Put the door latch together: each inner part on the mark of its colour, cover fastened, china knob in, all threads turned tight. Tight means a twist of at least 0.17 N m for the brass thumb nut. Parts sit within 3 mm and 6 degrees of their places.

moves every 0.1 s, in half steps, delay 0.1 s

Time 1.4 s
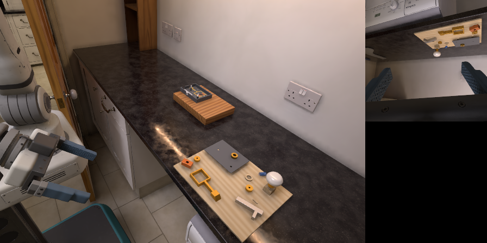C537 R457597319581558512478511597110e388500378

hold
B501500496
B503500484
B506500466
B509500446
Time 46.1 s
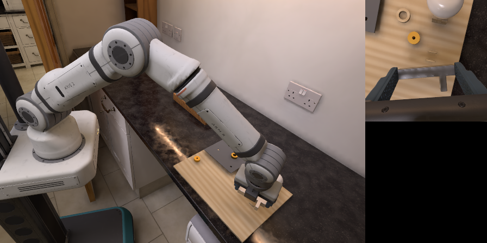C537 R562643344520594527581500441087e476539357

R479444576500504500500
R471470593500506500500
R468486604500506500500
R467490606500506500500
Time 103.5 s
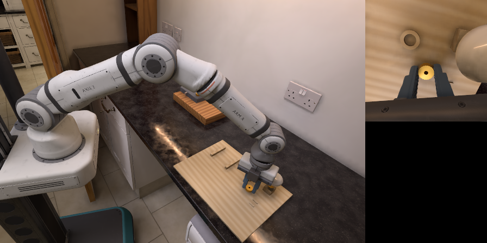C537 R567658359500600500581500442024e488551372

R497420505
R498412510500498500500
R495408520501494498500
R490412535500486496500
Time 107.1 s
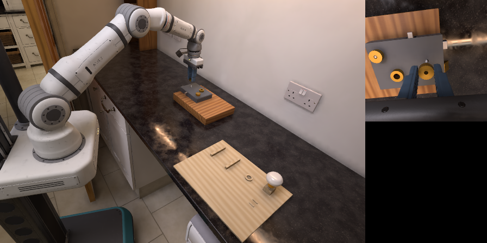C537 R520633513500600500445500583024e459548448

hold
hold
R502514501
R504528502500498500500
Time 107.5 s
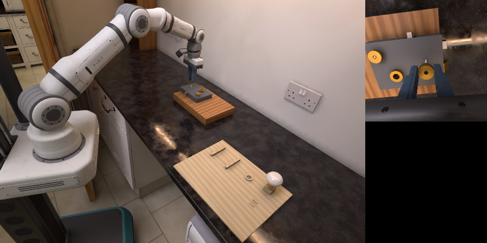C537 R520633514500600500445500584024e459549448

R504534502
R502528501
R500522500
R500520500
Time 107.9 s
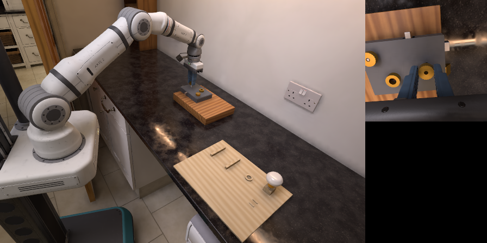C537 R521639514500600500444500583024e460552449

R500514500
hold
hold
R500502500500546500500
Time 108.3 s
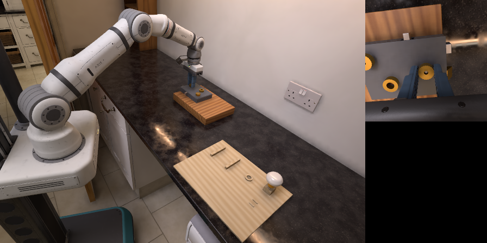C537 R521642514500600500444500583024e461553450

R500502500500594500500
R500502500500614500500
R500502500500616500500
R500502500500616500500
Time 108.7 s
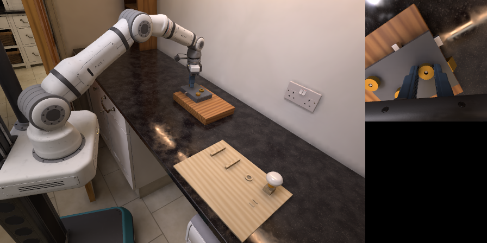C537 R521642514500600500494500600024e461553450

R500500500501616498500
R500500500501616498500
R500500500500616500500
R498500499502616501500
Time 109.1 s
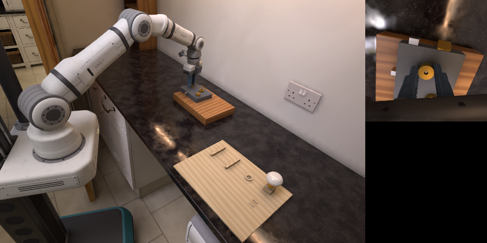C537 R521642514501600500570500571024e461553450

R498500499502616501500
R498500499500616500500
R498500499500616500500
R498500499500614500500
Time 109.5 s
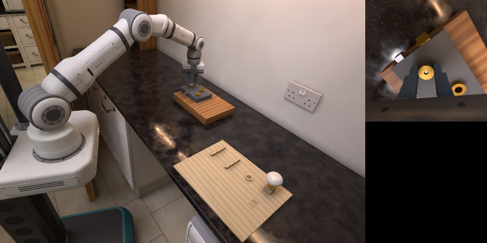C537 R521642514500600500600500496024e461553450

R498500499500614500500
R498500499500616500500
R498500499500616500500
R498500499500616500500
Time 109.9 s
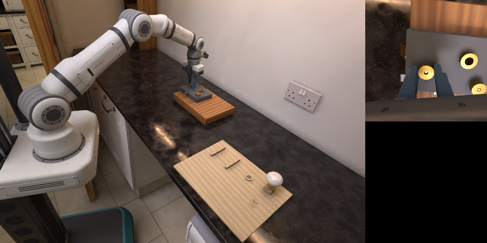C537 R521642514500600500564500423024e461553450

R498500499500616500500
R498500499500616500500
R498500499500616500500
R498500499500616500500
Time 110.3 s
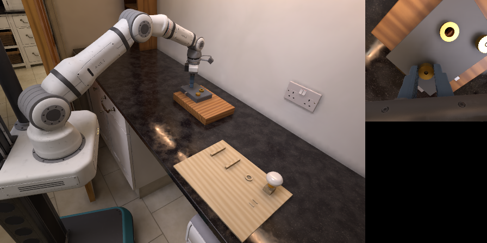C537 R521642514500600500486500401024e461553450

R498500499500616500500
R497500501500614500500
R497500501500614500500
R497500501500616500500
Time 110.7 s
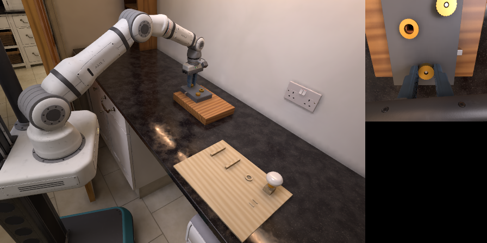C537 R521642514500600500417500444024e461553450

R497500501500616500500
R497500501502616501500
R499500502502608501500
R499500502500570500500
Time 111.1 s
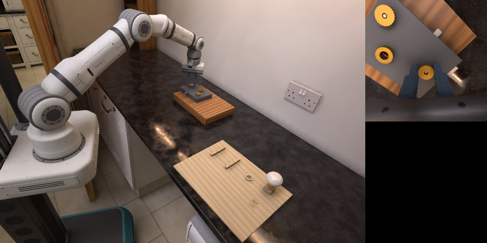C537 R521642514500600500403500524024e461553450

hold
R500500500500504500500
hold
R500500500500500500510
R500500500500500500508
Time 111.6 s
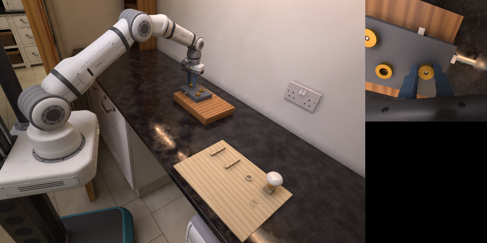C537 R521642514500600500415500553024e461553450

hold
hold
R500498500500492500500
R500498500500454500500
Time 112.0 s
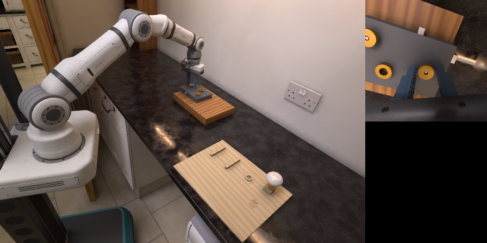C537 R521642514500600500415500553032e461553450

R500500500500412500500
R498500499500388500500
R498500499500384500500
R500498500500384500500
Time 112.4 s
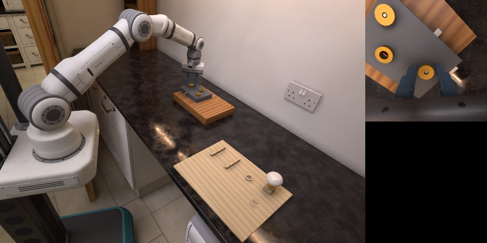C537 R521642514500600500400500503032e461553450

R500498500500384500500
R500500500500384500500
R500500500500386500500
R500500500500386500500
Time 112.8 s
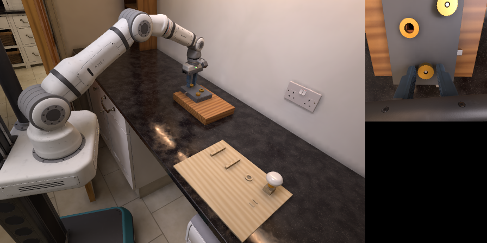C537 R521642514500600500431501427032e461553450

R500500500500384500500
R498500499500384500500
R498498499498384499500
R500498500498384499500
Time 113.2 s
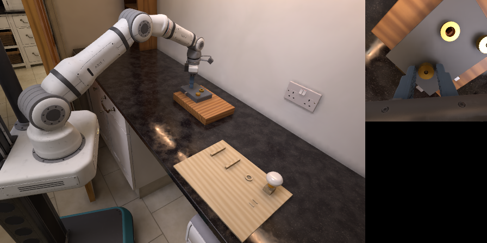C537 R521642514500600501508501400032e461553450

R500500500500386500500
R500500500500386500500
R500498500500384500500
R500498500500384500500
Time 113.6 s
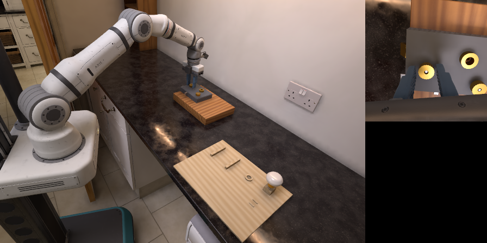C537 R521642514500600500579500438032e461553450

R500500500500384500500
R500500500500384500500
R498500499498384499500
R498500499498386499500
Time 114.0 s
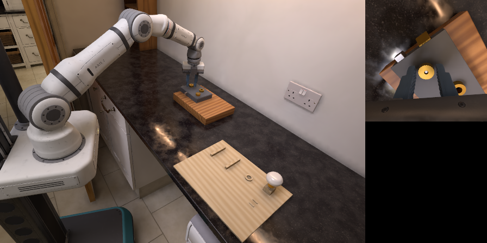C537 R521642514500600501598500518032e461553450

R500500500500386500500
R500500500500384500500
R500500500500384500500
R500498500500384500500
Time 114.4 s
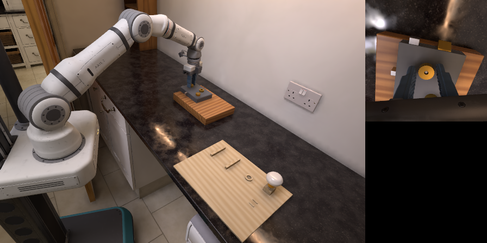C537 R521642514500600500553500585032e461553450

R500498500500392500500
R501500498500432500500
R500500500500474500500
hold
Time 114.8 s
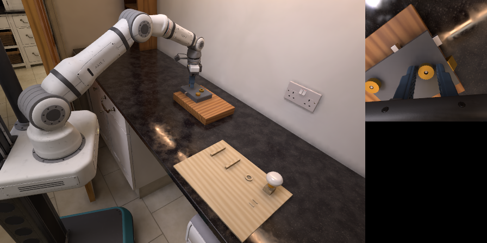C537 R521642514500600500485500599032e461553450

R500500500500500500484
R498500499
hold
hold
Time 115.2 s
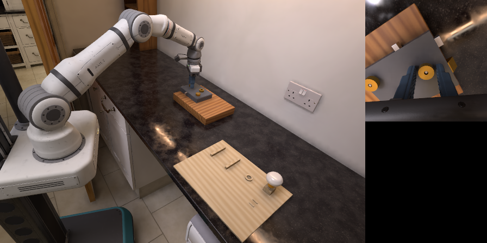C537 R521642514500600500483500599027e461553450

hold
hold
R500498500500508500500
R500498500500546500504
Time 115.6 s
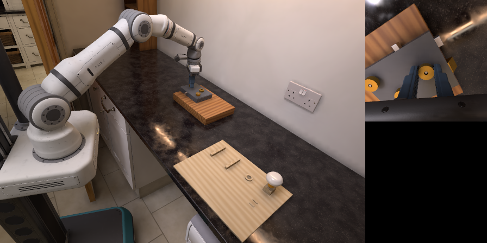C537 R521642514500600500484500599024e461553450

R500498500500588500500
R500498500501610498500
R500498500501616498500
R500498500502616501500
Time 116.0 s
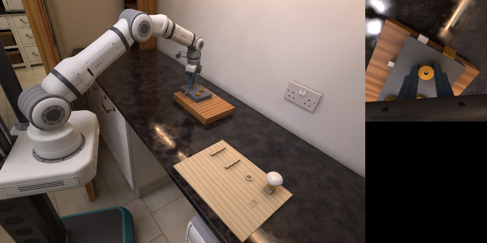C537 R521642514501600500544500590024e461553450

R501498498502616501500
R501498498500616500500
R499498497500616500500
R499498497500616500500
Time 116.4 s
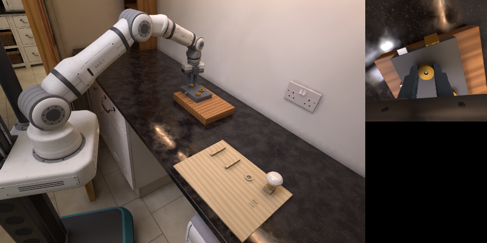C537 R521642514500600500596500527024e461553450

R499498497500616500500
R498498499500614500500
R498498499500614500500
R498498499500616500500
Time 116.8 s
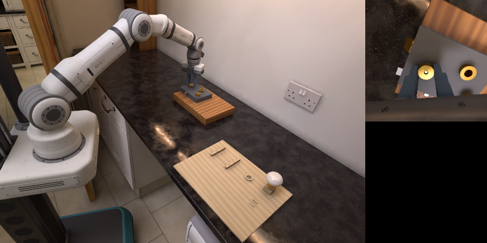C537 R521642514501600500585500447023e461553450

R498498499502616501500
R498498499502616501500
R500498500502616501500
R500498500502616501504
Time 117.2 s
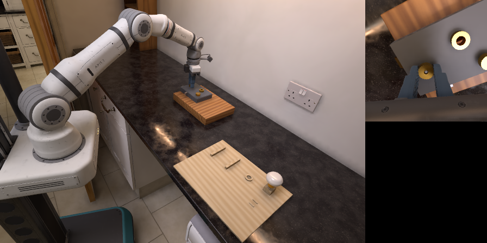C537 R521642514501600500517500401023e461553450

R500498500502616501500
R500498500502616501500
R500498500502614501500
R498498499502614501500
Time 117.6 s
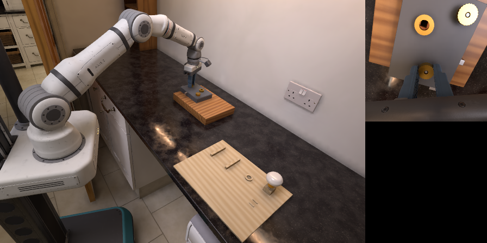C537 R521642514500600500438500422023e461553450

R498498499500616500500
R498498499500616500500
R498498499500616500500
R498498499500616500500
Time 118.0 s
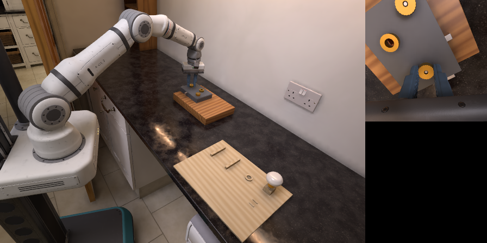C537 R521642514500600500400500493023e461553450

R498498499500608500500
R498498499500570500500
hold
hold
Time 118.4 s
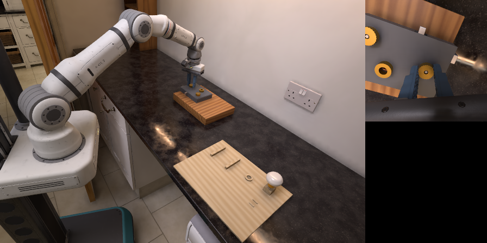C537 R521642514500600500415500553023e461553450

hold
R498498499500500500510
R498498499500500500509
hold
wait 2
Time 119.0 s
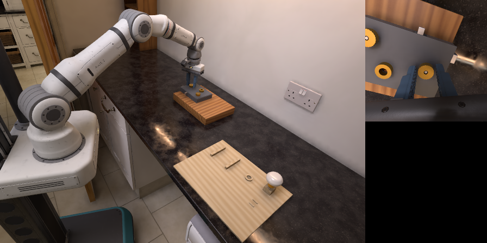C537 R521642514500600500415500553031e461553450

hold
R500498500500474500500
R500498500500430500500
R500500500500398500500
R500500500500386500500
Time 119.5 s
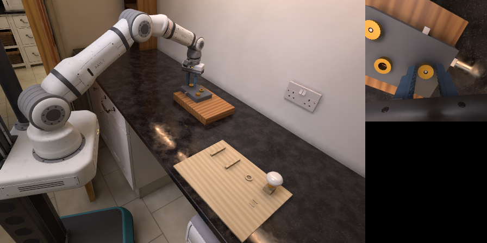C537 R521642514500600500405500532032e461553450

R500500500500384500500
R498500499500384500500
R498500499500386500500
R500498500500386500500
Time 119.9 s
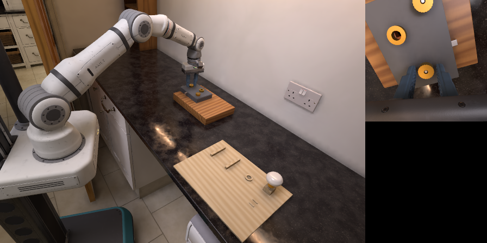C537 R521642514500600500412500452032e461553450

R500498500500384500500
R501500498500384500500
R500500500500384500500
R500500500500384500500
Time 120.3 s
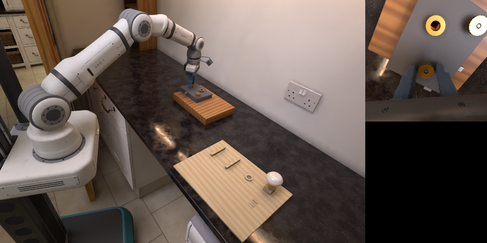C537 R521642514500600500476500403032e461553450

R500500500500384500500
R498500499500386500500
R498498499500386500500
R500498500500384500500
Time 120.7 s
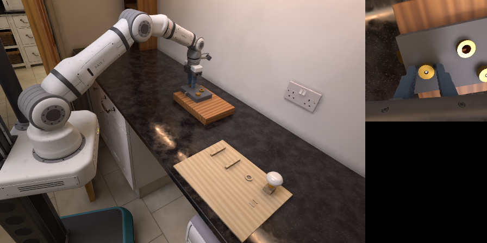C537 R521642514500600501556500417032e461553450

R500498500498384499500
R500500500498384499500
R500500500500384500500
R500500500500384500500
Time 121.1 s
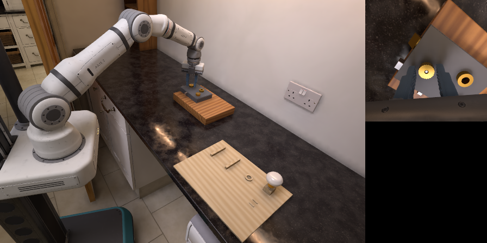C537 R521642514500600500599500487032e461553450

R501500498500386500500
R498500499500386500500
R498500499500384500500
R500498500500384500500
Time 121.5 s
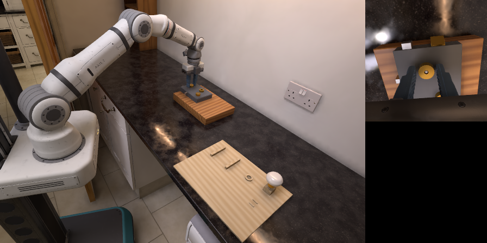C537 R521642514500600500577500564032e461553450

R500498500500384500500
R500500500500384500500
R500500500500410500500
R500500500500454500500
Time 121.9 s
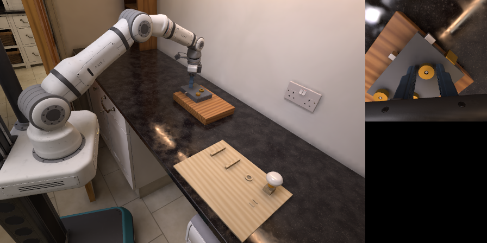C537 R521642514500600500503500600032e461553450

hold
hold
R500498500500502500485
hold
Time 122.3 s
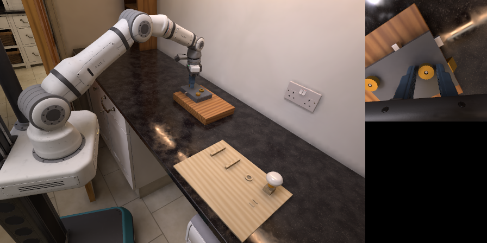C537 R521642514500600500483500598032e461553450

hold
hold
hold
hold
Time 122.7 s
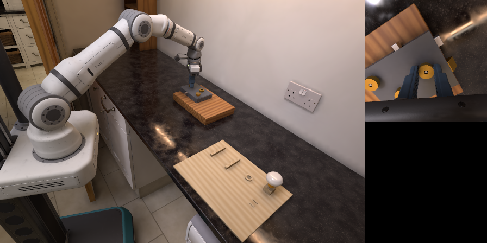C537 R521642514500600500483500599023e461553450

R500500500501524498500
R500500500501568498500
R500500500500602500500
R500500500502614501500
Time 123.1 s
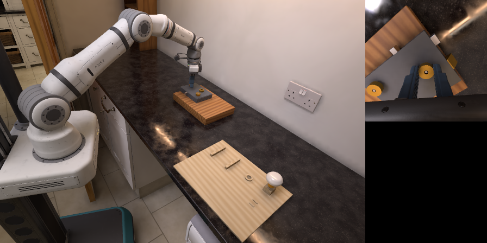C537 R521642514501600500505500600023e461553450

R500500500502616501500
R498500499500616500500
R498500499500616500500
R498500499500616500500
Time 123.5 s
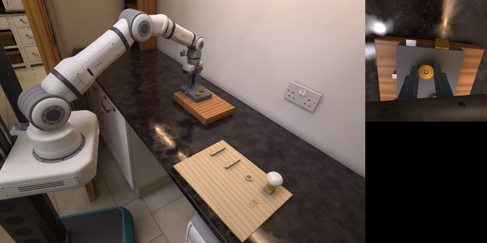C537 R521642514500600500577500564022e461553450

R498500499500616500500
R498500499500616500500
R498500499500616500500
R498500499500614500500
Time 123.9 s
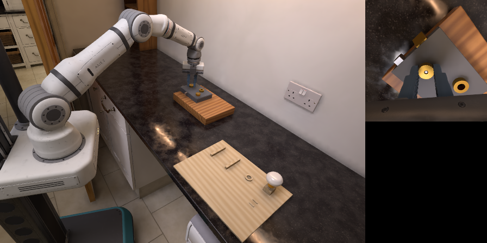C537 R521642514500600500599500485022e461553450

R498500499502614501500
R498500499502616501500
R498500499500616500500
R498500499500616500500
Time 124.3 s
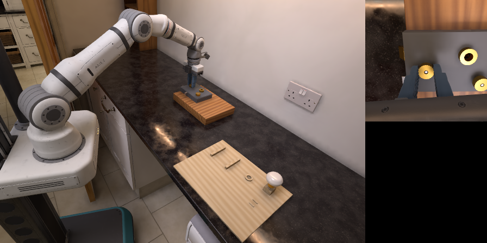C537 R521642514500600500555500417022e461553450

R498500499500616500500
R498500499500616500500
R498500499502616501500
R498500499502614501500
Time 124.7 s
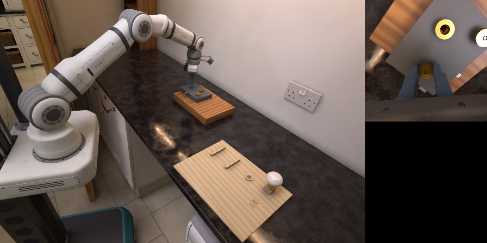C537 R521642514500600500475500403022e461553450

R498500499500614500500
R498500499500616500500
R498498499500616500500
R498498499500616500500
